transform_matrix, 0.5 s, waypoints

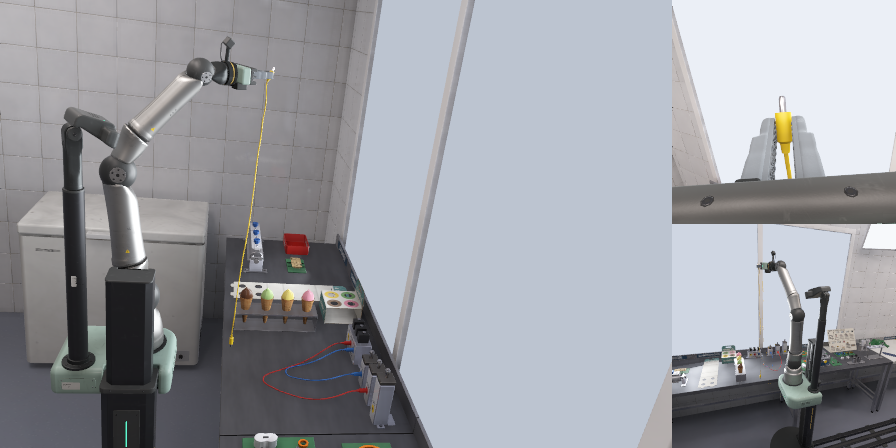R 239 -334 985, 51 -86 0, -86 -51 0, 12. Base. Camera -1538 -220 1188, 92 -20 -35, -16 -98 13
matrix: 0.004 -0.859 0.512 0.239 0.004 -0.512 -0.859 -0.334 1.000 0.005 0.001 0.985; gripper: 0.012
base: 0.000 0.000 0.000

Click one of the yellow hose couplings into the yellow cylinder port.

matrix: 0.003 -0.859 0.512 0.239 0.004 -0.512 -0.859 -0.334 1.000 0.005 0.002 0.985; gripper: 0.000
base: -0.001 0.000 0.000
